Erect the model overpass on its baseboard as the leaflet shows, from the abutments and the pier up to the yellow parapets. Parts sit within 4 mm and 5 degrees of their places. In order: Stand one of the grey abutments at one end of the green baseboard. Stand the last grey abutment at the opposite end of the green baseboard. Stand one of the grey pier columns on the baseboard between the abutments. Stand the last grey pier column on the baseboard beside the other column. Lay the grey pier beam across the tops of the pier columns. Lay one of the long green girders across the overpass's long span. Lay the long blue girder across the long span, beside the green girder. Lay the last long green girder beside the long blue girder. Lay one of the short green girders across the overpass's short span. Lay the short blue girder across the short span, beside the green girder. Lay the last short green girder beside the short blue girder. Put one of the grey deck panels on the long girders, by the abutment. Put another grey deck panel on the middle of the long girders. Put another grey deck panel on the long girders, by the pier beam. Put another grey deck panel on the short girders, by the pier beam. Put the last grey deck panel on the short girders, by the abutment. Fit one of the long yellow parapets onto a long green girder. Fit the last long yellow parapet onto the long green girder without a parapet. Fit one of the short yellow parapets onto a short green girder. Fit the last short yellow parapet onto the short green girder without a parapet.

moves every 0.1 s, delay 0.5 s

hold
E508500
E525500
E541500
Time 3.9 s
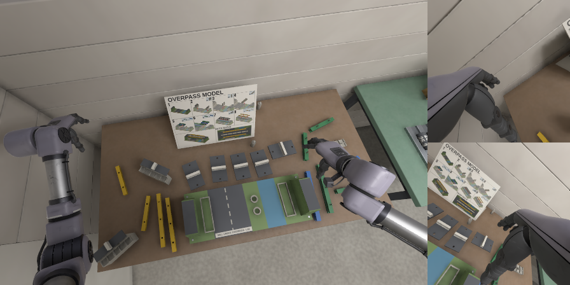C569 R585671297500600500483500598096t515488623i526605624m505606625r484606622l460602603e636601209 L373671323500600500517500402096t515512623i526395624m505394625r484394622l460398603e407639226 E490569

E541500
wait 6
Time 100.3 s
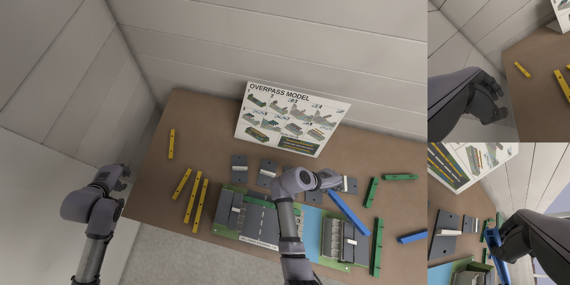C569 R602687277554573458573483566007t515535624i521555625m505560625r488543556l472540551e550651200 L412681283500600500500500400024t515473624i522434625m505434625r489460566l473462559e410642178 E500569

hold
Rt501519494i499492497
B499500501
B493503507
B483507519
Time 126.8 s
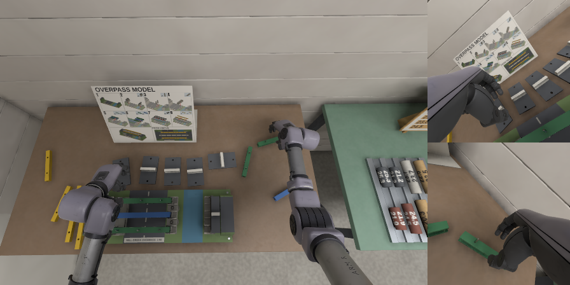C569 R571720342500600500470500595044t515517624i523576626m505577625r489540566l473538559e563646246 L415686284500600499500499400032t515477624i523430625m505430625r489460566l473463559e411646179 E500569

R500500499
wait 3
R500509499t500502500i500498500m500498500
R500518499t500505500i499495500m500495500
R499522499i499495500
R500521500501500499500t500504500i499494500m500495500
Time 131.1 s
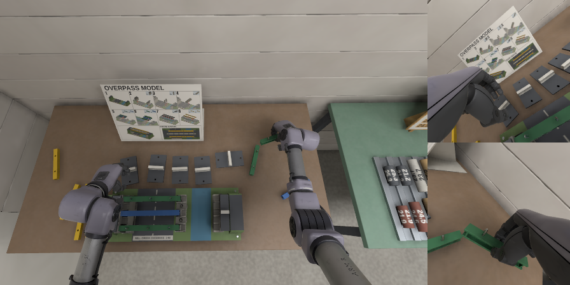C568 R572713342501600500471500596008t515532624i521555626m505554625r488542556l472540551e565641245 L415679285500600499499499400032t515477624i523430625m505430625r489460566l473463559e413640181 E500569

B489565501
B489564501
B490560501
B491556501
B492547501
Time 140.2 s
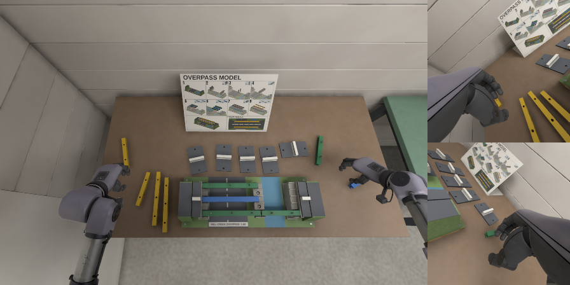C569 R639700291500600500454500589038t515520624i523573625m505574626r489540566l473538559e625619203 L418683284500600499499499400032t515477624i523430625m505430625r489460566l473463559e414644179 E500569

B500477500
B500462500
B500451500
B500444500
B500445500
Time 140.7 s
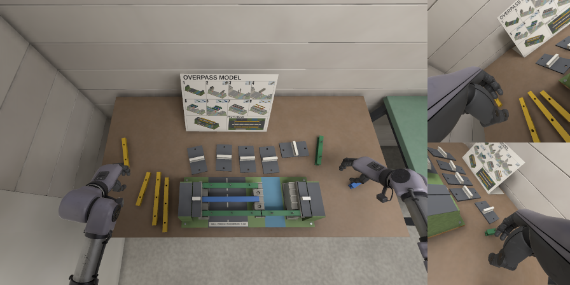C569 R640702292500600499453501588038t515520624i523573625m505574626r489540566l473538559e624620204 L418683284500600499499499400032t515477624i523430625m505430625r489460566l473463559e414644179 E500569

B500451500
B501461500
B501476500
hold
hold
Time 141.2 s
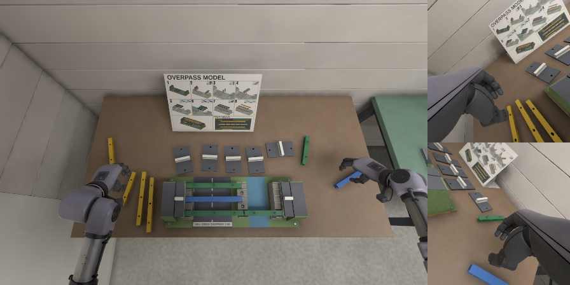C569 R641702291500600499453501588038t515520624i523573625m505574626r489540566l473538559e626621203 L420683281501600499500499400032t515477624i523430625m505430625r489460566l473463559e416644177 E500569

hold
hold
hold
hold
R500509500
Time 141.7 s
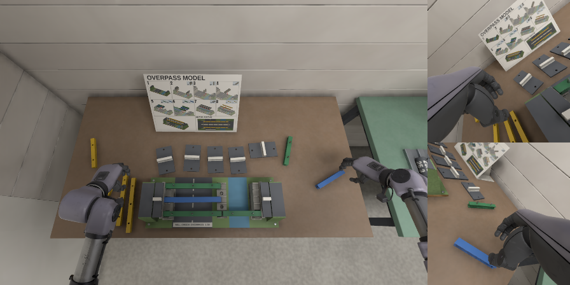C568 R640698297500600499452501588038t515520624i523573625m505574626r489540566l473538559e626617209 L419680285500600499501499400032t515477624i523430625m505430625r489460566l473463559e416640180 E500569

R500520500
R499532501
R499537501501500500500
R498533501
R499525500
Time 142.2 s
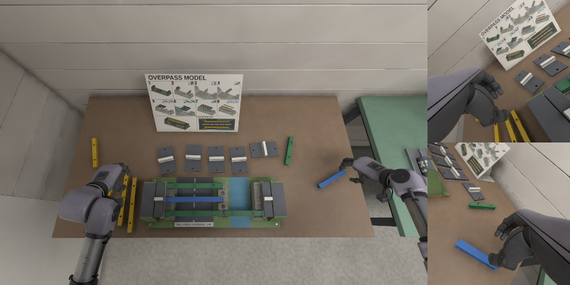C569 R637701293500600499452501588038t515520624i523573625m505574626r489540566l473538559e622620205 L415682282500600499500499400032t515477624i523430625m505430625r489460566l473463559e412643178 E500569

R500514501
hold
hold
hold
hold
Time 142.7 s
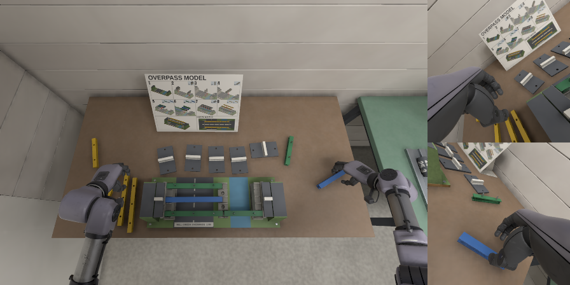C569 R636717293499600500452500588038t515520624i523573625m505574626r489540566l473538559e613629213 L415682282500600499500499400032t515477624i523430625m505430625r489460566l473463559e412643178 E500569

hold
hold
R499500500
hold
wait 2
R500507499t500502500i500498500m500496499
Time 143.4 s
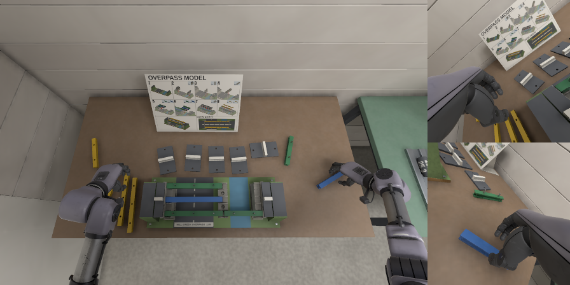C569 R636720294500600500452500588038t515520624i523573625m505574626r489540566l473538559e611631216 L415682282500600499500499400032t515477624i523430625m505430625r489460566l473463559e412643178 E500569

R500514498t500504500i500496500m500495499
R499517499500499500500m500495500
R500516499t500504500i500496500m500496500
R500513500t500503500i500496500m500496500
R500511500t500503500i500496500m500495500
Rt500503500i500496500
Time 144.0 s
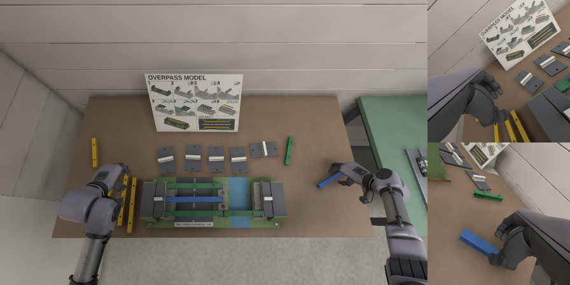C569 R636721293500600500452500588037t515521624i523573625m505573625r489540566l473538559e610631217 L415683282500600499500499400032t515477624i523430625m505430625r489460566l473463559e412643178 E500569

R500502501t500503500i500496500m500496500
Rt500504500i500496500m500495500
Rt500504500i500496500
R500500500t500504500i500496500m500496500
Rt500504500i500496500m500495500
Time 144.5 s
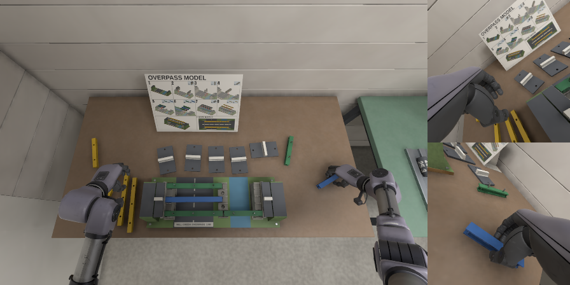C569 R636729293500600500452500588026t515525624i522567625m505566625r489540566l473538559e607632226 L415682282500600499500499400032t515477624i523430625m505430625r489460566l473463559e412643178 E500569

R500499500t500504500i500496500m500495500
R500497500t500499500i500495500m500500499
R501490499t501508498i500497499m500497498
R501482500t501516494i500494497m500494496r500500497l500500498
R501472500t502524492i499492496m500491496
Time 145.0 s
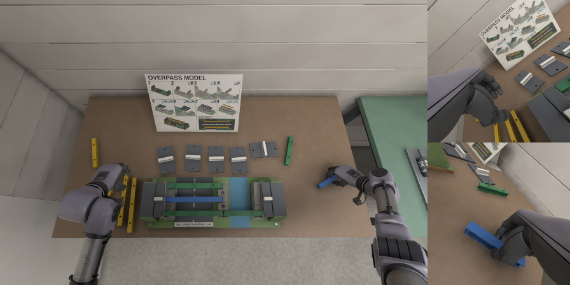C569 R636730293500600500452500588014t515531624i522561625m505559625r489540566l473538559e606632227 L415682282500600499500499400032t515477624i523430625m505430625r489460566l473463559e412643178 E500569

R500465500t502520493i499491496m500491496r500500497l500500497
R500468499i499490496r500500497
R499477500t502517494l500500498
R499487501r500500497l500500498
Ri499491497r500501497l500500498
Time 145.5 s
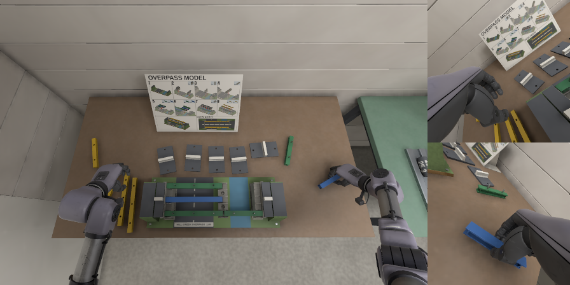C569 R636725293500600500452500587010t515533624i521558625m505557625r489540565l473538559e608632221 L415682282500600499500499400032t515477624i523430625m505430625r489460566l473463559e412643178 E500569

hold
Rr500501498l500501498
hold
Rr500501498l500501498
B501501501
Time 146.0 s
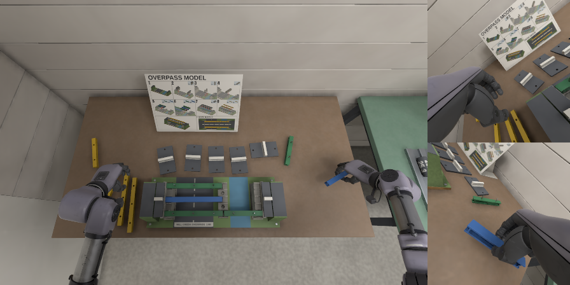C569 R636712293500600500452500588007t515535623i521558624m505556624r489540560l473538555e616627209 L415682282500600499500499400032t515477624i523430625m505430625r489460566l473463559e412643178 E500569

B505508510
Rr500501499l500501499 B512520525
B520533543
B525542554
B527547560
B526545557
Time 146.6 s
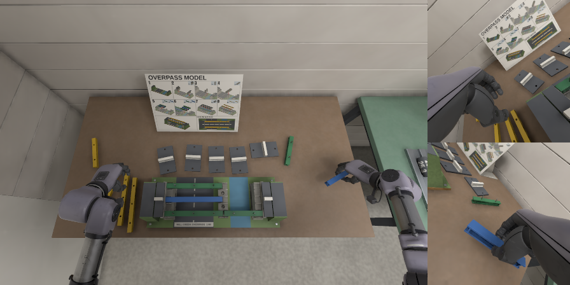C569 R636712293500600500451500587007t515535623i521558625m505556624r488542556l473539552e616627210 L415683282500600499500499400032t515477624i523430625m505430625r489460566l473463559e412643178 E500569

B522537548
B516526534
B508513517
hold
hold
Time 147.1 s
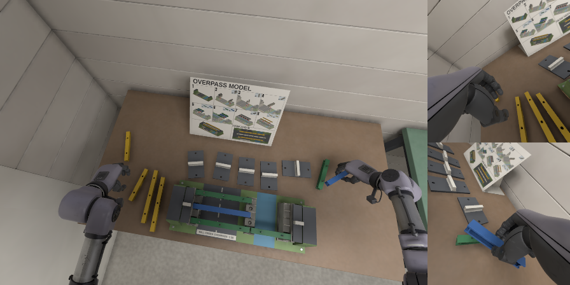C569 R640709298500600500450500587007t515535623i521558625m505556624r488543556l472540551e624624209 L419680282500600500502500400032t515477624i523430625m505430625r489460566l473463559e421641178 E500569

hold
hold
hold
hold
R491497491500503500500
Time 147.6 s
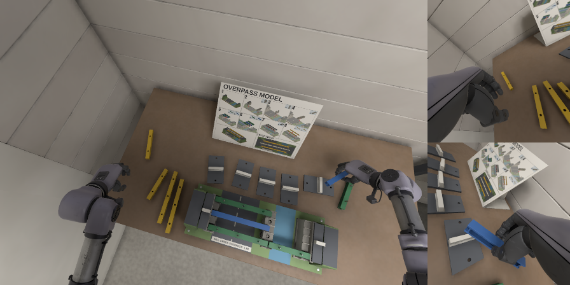C569 R639710292500600500452500588007t515535623i521558625m505556624r488543556l472540551e618626209 L418681284501600499499499400032t515477624i523430625m505430625r489460566l473463559e414642179 E500569

R480493482501507500500
R469491471501510500500
R462489466501513500500
R458488463502514500500
R456486463502514501500
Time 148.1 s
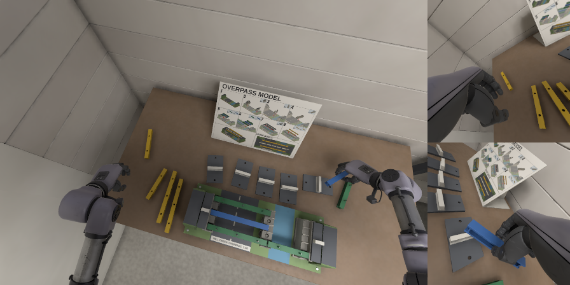C569 R639710292500600500453500588007t515535623i521558625m505556624r488543556l472540551e618626209 L418681284500600499499499400032t515477624i523430625m505430625r489460566l473463559e414642179 E500569

R455486463502514501500
R456486463502514500500
R457487463502514500500t503517494i499490496m500492497l500501499
R458487463502514500500
R459488464502514500500
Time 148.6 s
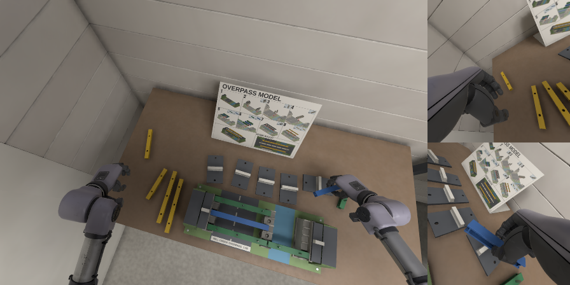C569 R620704276501600502473499596007t515535623i521558625m505556624r488543556l472540551e621618184 L418681284501600499499499400032t515477624i523430625m505430625r489460566l473463559e414642179 E500569

R458488463502514500500
R459488464501514499500
R459490465501513499500
R463502468501511500500
R470515473500509500500
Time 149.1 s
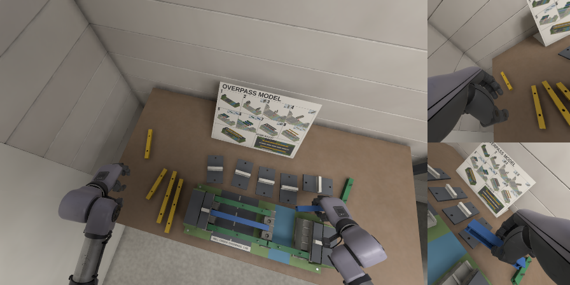C569 R597697256502600505498495600007t516535623i521558624m505556624r488543556l472540551e608616159 L418681284501600499499499400032t515477624i523430625m505430625r489460566l473463559e414642179 E500569

R482521484500505500500
R493520494
R500512499
R501504500
hold
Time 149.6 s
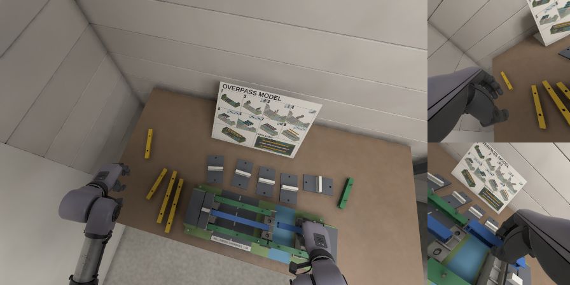C569 R576694238505600507522492597007t516535623i521558624m505556624r488543556l472540550e562618137 L418681284500600499499499400032t515477624i523430625m505430625r489460566l473463559e414642179 E500569

hold
hold
hold
hold
Rt501517494m500494498
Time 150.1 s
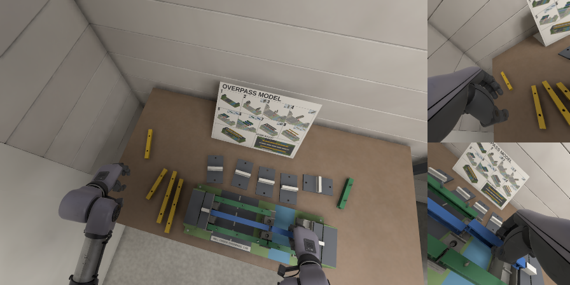C569 R573701235505600507524492597007t516535623i521558624m505556624r488543556l472540550e551619138 L418681284500600499499499400032t515477624i523430625m505430625r489460566l473463559e414642179 E500569

hold
R501500500
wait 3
R500505500499500499500
R499510500
R499510500
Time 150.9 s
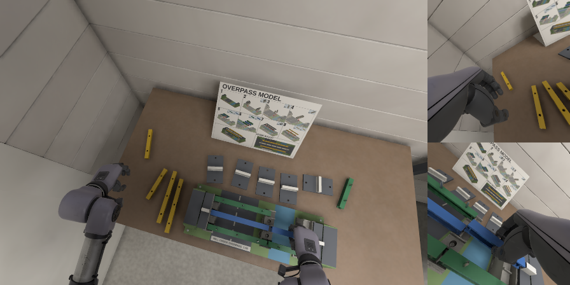C569 R573700235505600507524492597007t515535623i521558624m505556624r488543556l472540550e552619138 L418681284500600499499499400032t515477624i523430625m505430625r489460566l473463559e414642179 E500569

R500509500
R502508500
R501509500
R501508499
R500508499
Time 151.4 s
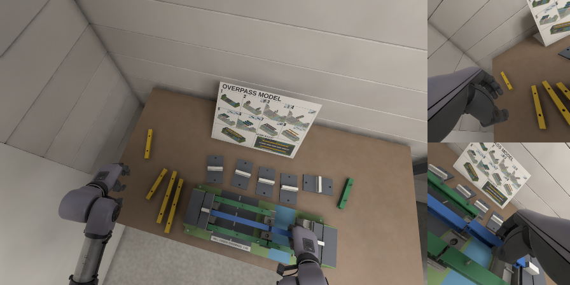C569 R573703235506600506524493597007t515535623i521558624m505556624r488543556l472540550e551620138 L418681284500600499499499400032t515477624i523430625m505430625r489460566l473463559e414642179 E500569

R500505500
hold
hold
hold
hold
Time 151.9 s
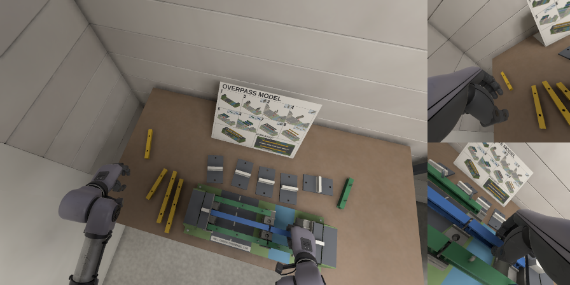C569 R573708235506600506524493597007t515535623i521558624m505556624r488543556l472540550e553622140 L418681284500600499499499400032t515477624i523430625m505430625r489460566l473463559e414642179 E500569

R500501500t501509497i500495498m500497499
R500502500t500499500i500499500m500499500
Ri500501500m500501500
hold
Rt500499500i500501500m500502501
Ri500501500m500502501
Rt500495500i501505500m500507501
R500499500t500490500i501509500m500515501r500498505l500499504
R500490500500501499500t500484500i501512500m500522501r500497506
R501481501500502499500t500487501i501513501m500521501r500497507l500499504
R505475503500507500500t500493501m500509501r500499506l500499504
R512474507500514501500m500500501l500499504
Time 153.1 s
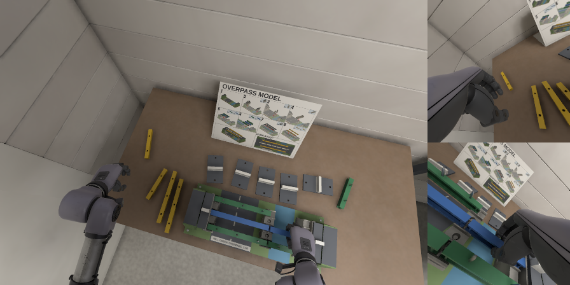C569 R573709235506600506524493597011t515532624i522560625m505556624r488543556l472540550e553622140 L418681284500600499499499400032t515477624i523430625m505430625r489460566l473463559e414642179 E500569

R521480512499518501500r500501503l500499504
R528491515499518500500l500499503
R532497517500518500500
R532500518500519500500
R532500518499519500500
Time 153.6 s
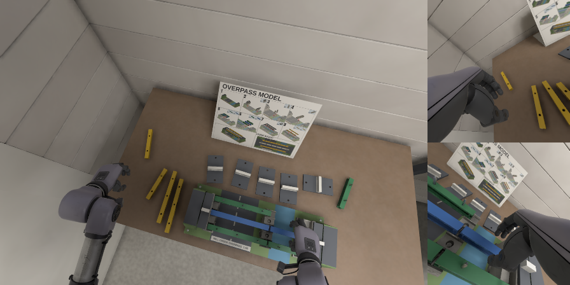C569 R575700236506600505532493594046t515516624i523576625m505580625r489539564l473539556e552620139 L418681284500600499499499400032t515477624i523430625m505430625r489460566l473463559e414642179 E500569

R531501517499519500500
R532501517500518500500
R532501517500518500500
R533501518500519500500
R533501518500519500500
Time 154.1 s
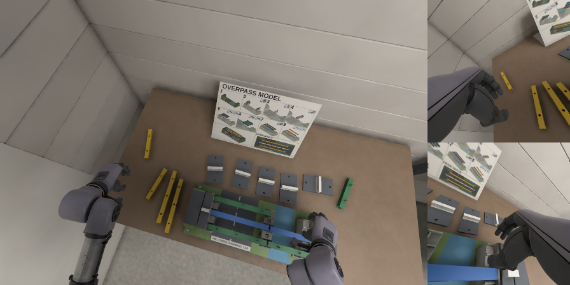C569 R590696244506600502562494578045t515517625i523576626m505577626r489540566l473538560e564626144 L418681284500600499499499400032t515477624i523430625m505430625r489460566l473463559e414642179 E500569

R532501517499519500500
R533500517499519500500
R532500518500519500500
R533501518500519500500
R532501517500518500500
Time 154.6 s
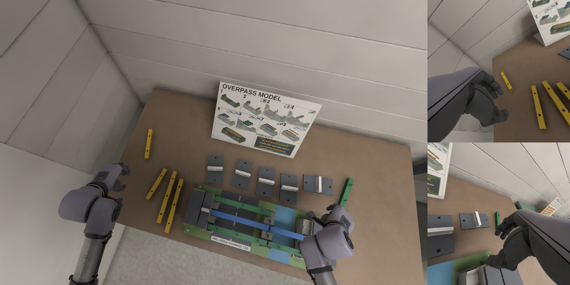C569 R607697253505600501585496553045t515517625i523576626m505577626r489540566l473538560e580633157 L418681284500600499499499400032t515477624i523430625m505430625r489460566l473463559e414642179 E500569

R532500517500518500500
R531501517500519500500
R532502517500519500500
R531504516500518500500
R530507515500518500500
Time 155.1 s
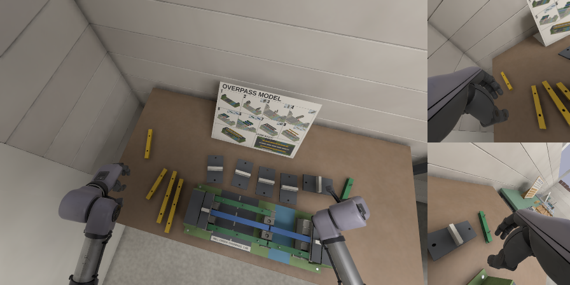C569 R625697262503600499598497520045t515517625i523576626m505577626r489540566l473538560e593637174 L418681284500600499499499400032t515477624i523430625m505430625r489460566l473463559e414642179 E500569

R528513515501518500500
R526518514501519500500
R519525510501519500500
R512530507501518500500
R504528503500514500500
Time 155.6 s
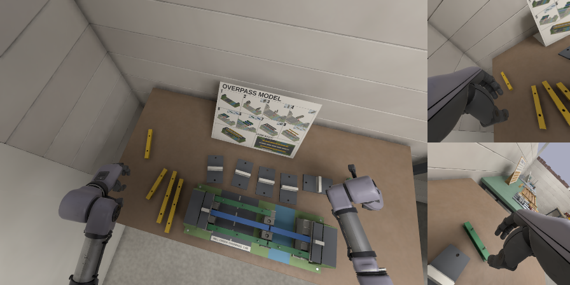C569 R642699271502600499599498486045t515517625i523576626m505577626r489540566l473538560e600639193 L418681284500600499499499400032t515477624i523430625m505430625r489460566l473463559e414642179 E500569

R501522501500511500500
R500512499
hold
hold
hold
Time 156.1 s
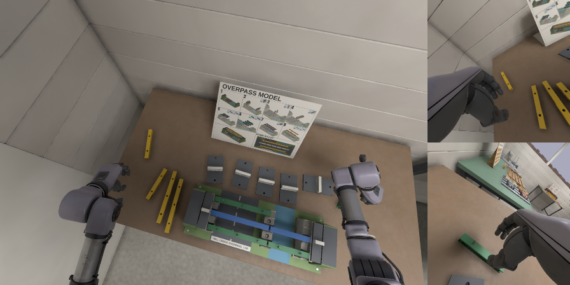C569 R652711276500600500588500453045t515517625i523576626m505577626r489540566l473538560e598641214 L418681284500600499499499400032t515477624i523430625m505430625r489460566l473463559e414642179 E500569

hold
R499509500t500504500i500496500m500496500
R499518501t500506500i499494500m500494500
R499523501
R500522500t500505500i499494500m500494500
R500517499t500505500i499494500m500494500
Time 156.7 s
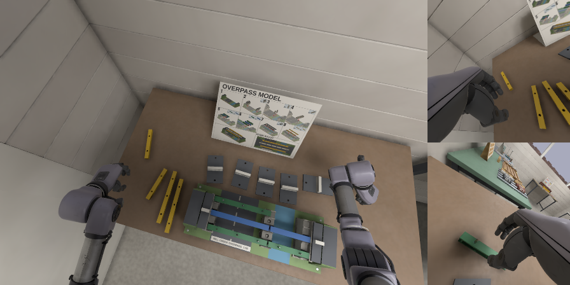C569 R652715276500600500585500447045t515517625i523576626m505577626r489540566l473538560e595642220 L418681284500600499499499400032t515477624i523430625m505430625r489460566l473463559e414642179 E500569

R500511500t500505500i499494500m500494500
R500508500t500505500i499494500m500494500
R499506500t500505500i499494500m500494500
R499504500t500505500i499494500m500494500
Rt500505500i499494500m500494500
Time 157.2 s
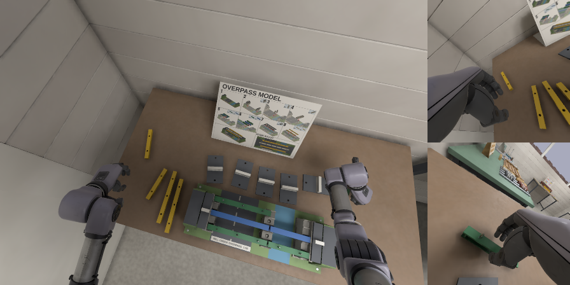C569 R652724276500600500585500447033t515523625i523570626m505570626r489540566l473538560e591642225 L418681284500600499499499400032t515477624i523430625m505430625r489460566l473463559e414642179 E500569

Rt500506500i499493500m500494500
Rt500501499i500497499m500494499
Rt501505498i500496498m500497498
Rt501514496i499493497m500495497r500500498l500500498
R501499500t502522493i499490497m500493496r500500497
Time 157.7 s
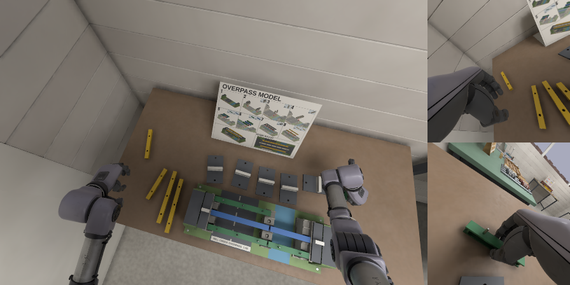C569 R652728276500600500585500448017t515529625i522561626m505562626r489540566l473538560e590642229 L418681284500600499499499400032t515477624i523430625m505430625r489460566l473463559e414642179 E500569

R501496500t502523492i499489496m500490495l500500497
R501488500500498500500i499487495r500500497
R500480500500494500500m500488494r500500497l500500498
R499472499500488499500l500500498
R498466499500483499500r500500497l500500498
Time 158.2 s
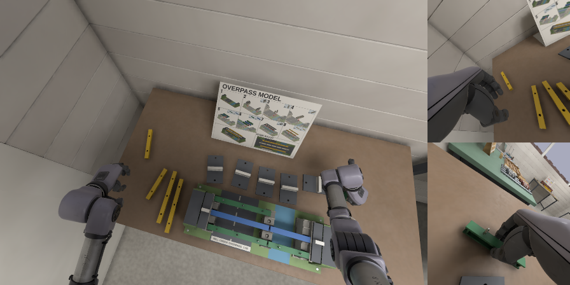C569 R652729276500600500585500448010t515532624i521557625m505557625r489540566l473538559e590642229 L418681284500600499499499400032t515477624i523430625m505430625r489460566l473463559e414642179 E500569

R494465497500481499500
R490466496499481499500r500501497l500501498
R482470494499480500500
R477473492500480500500
R473480489500481499500t503519493r500501498l500501498
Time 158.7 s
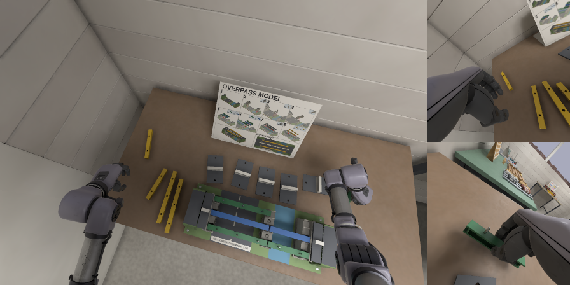C569 R652722276501600500588499453007t514535624i521557626m505557626r489540561l473538556e593643220 L418681284500600499499499400032t515477624i523430625m505430625r489460566l473463559e414642179 E500569

R470484488500480499500
R467490488500480500500
R466494488500481500500
R466497487500481499500
R465498487500480499500
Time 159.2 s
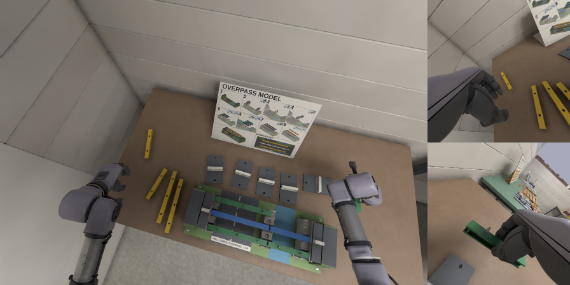C569 R645703274503600500599497490007t514535624i521557626m505557626r488541557l473539553e599640197 L418681284501600499499499400032t515477624i523430625m505430625r489460566l473463559e414642179 E500569

R466498487501480500500
R466498487501481500500
R466499487501481500500
R465499487501481500500
R466498487501480500500
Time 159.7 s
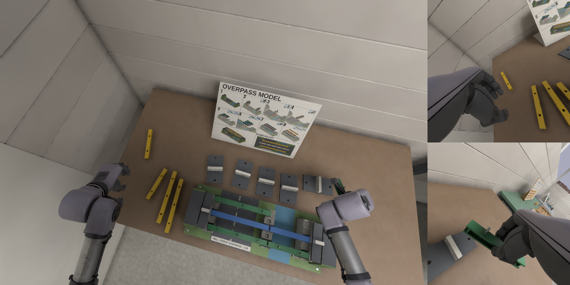C569 R627698267505600501596494526007t515535624i521557626m505557626r488542556l472539552e595638179 L418681284500600499499499400032t515477624i523430625m505430625r489460566l473463559e414642179 E500569

R466498487501481500500
R466499487501481500500
R466499487501480500500
R467500487501481500500
R466500486501480500500
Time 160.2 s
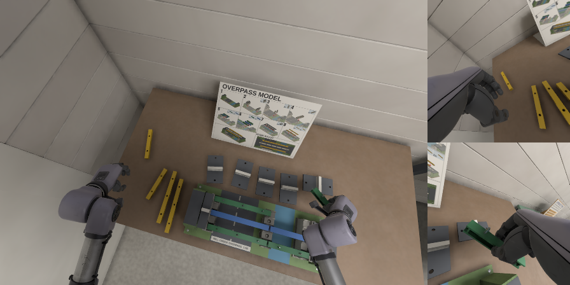C569 R608696260506600504581493559007t515535624i521557626m505557626r488542556l472539552e583636163 L418681284500600499499499400032t515477624i523430625m505430625r489460566l473463559e414642179 E500569

R466503487501481500500
R470505489501482500500
R479509492501486501500
R489511495501490501500
R496509498500494501500
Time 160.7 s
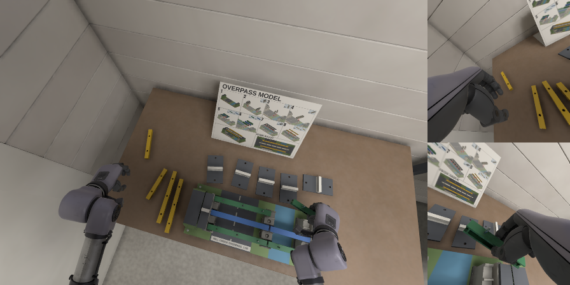C569 R590695254506600507554491583007t515535624i521557626m505557626r488542556l472539552e568631150 L418681284500600499499499400032t515477624i523430625m505430625r489460566l473463559e414642179 E500569

hold
hold
hold
hold
hold
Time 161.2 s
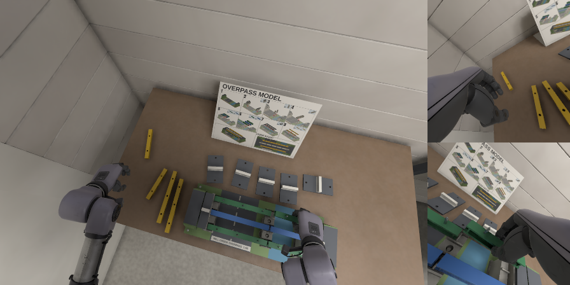C569 R577699249504599510528489595007t515535624i521557626m505557626r488542556l472539552e557627145 L418681284500600499499499400032t515477624i523430625m505430625r489460566l473463559e414642179 E500569

hold
R500506501500500499500
R500512501499500498500
R500512500499500498500
R501510500
R501509499
R501509500
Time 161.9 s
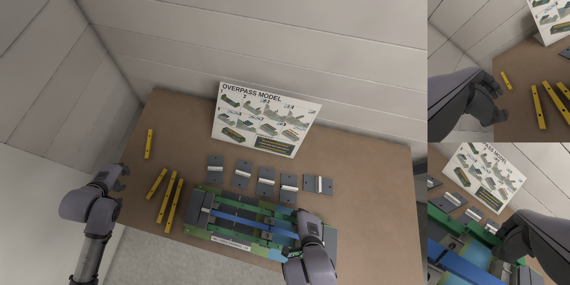C569 R577700249503599510527489596007t515535624i521557626m505557626r488542556l472539552e558627145 L418681284500600499499499400032t515477624i523430625m505430625r489460566l473463559e414642179 E500569

R501508500t504519494m500487493r500501500l500501499
R501508500
R500505500
hold
hold
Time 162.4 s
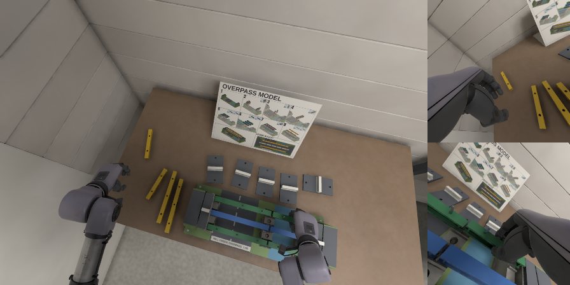C569 R577706249505599509526490596007t515535624i521557626m505557626r488542556l472539552e557629147 L418681284500600499499499400032t515477624i523430625m505430625r489460566l473463559e414642179 E500569

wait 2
Rt502510497i499493498m500493497
R500501500t500499500i500499500m500499500
R500502500i500501500m500501500
Rt500499500
Rt500499500i500501499m500502500
Rt500498500m500502500
R500500500t500494500i500505500m500507500
